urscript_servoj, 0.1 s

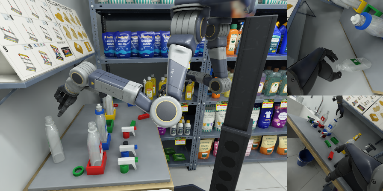R joints 26 -11 0 98 57 -90 -94, 339 -136 145, 14 32 -94, 38 86 35, 96, tips 14 -9 124, 24 102 126, 6 102 125, -10 40 66, -21 39 60. L joints 90 37 -64 92 50 -58 -70, 492 499 274, 36 50 -79, -82 58 -1, 43, tips 15 -18 125, 24 -76 125, 7 -76 125, -10 -40 66, -22 -39 60. Torso joints 826. Base. Camera -134 768 563, 55 -75 -36, -81 -59 -1
servoj([0.4527, -0.1984, -0.0043, 1.7160, 1.0002, -1.5710, -1.6354]) # right
rq_move(0) # right
set_thumb([0.014, -0.009, 0.124]) # right
set_index([0.024, 0.102, 0.126]) # right
set_middle([0.006, 0.102, 0.125]) # right
set_ring([-0.010, 0.040, 0.066]) # right
set_little([-0.021, 0.039, 0.060]) # right
servoj([1.5729, 0.6544, -1.1219, 1.6084, 0.8669, -1.0100, -1.2228]) # left
rq_move(142) # left
set_thumb([0.015, -0.018, 0.125]) # left
set_index([0.024, -0.076, 0.125]) # left
set_middle([0.007, -0.076, 0.125]) # left
set_ring([-0.010, -0.040, 0.066]) # left
set_little([-0.022, -0.039, 0.060]) # left
set_torso([0.826])
set_base([0.000, 0.000, 0.0000])

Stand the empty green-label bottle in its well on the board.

servoj([0.4526, -0.1982, -0.0044, 1.7107, 1.0001, -1.5682, -1.6388]) # right
set_thumb([0.015, -0.009, 0.124]) # right
set_index([0.024, 0.103, 0.125]) # right
servoj([1.4973, 0.6832, -1.1101, 1.5058, 0.8167, -0.8598, -1.2542]) # left
rq_move(143) # left
set_ring([-0.010, -0.041, 0.066]) # left
set_little([-0.021, -0.039, 0.060]) # left
set_torso([0.827])
set_base([0.000, 0.000, -0.0004])
